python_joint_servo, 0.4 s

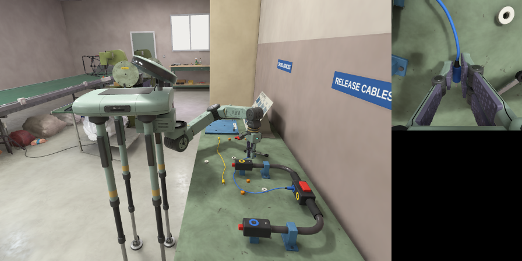R joints -48 104 73 111 71 100 100, 655 -71 53, 0 1 -100, -23 97 1, 12. Torso joints 546. Base. Camera 314 -1156 633, 2 93 -36, 100 -3 -2
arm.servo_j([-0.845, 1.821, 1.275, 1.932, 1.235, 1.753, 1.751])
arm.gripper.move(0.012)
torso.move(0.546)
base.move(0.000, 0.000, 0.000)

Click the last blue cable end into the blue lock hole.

arm.servo_j([-0.826, 1.922, 1.096, 1.973, 1.026, 1.770, 1.521])
arm.gripper.move(0.000)
